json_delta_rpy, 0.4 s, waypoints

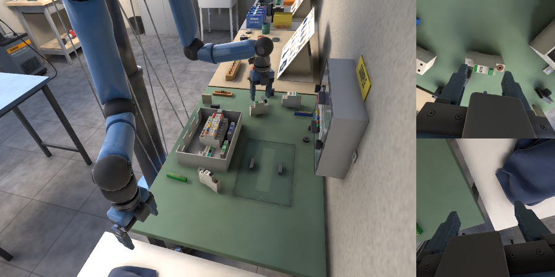R 361 -528 132, 0 0 -100, 0 -100 0, 94. L 447 217 105, 0 0 -100, -79 -61 1, 60. Base. Camera 719 -727 738, -38 64 -67, 89 45 -8

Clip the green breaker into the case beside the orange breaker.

{"right": {"position": {"x": 0.0, "y": 0.2, "z": 0.0}}, "left": {"position": {"x": 0.8, "y": -1.1, "z": -32.5}, "rotation": {"roll": 0.0, "pitch": 0.0, "yaw": 0.3}}}
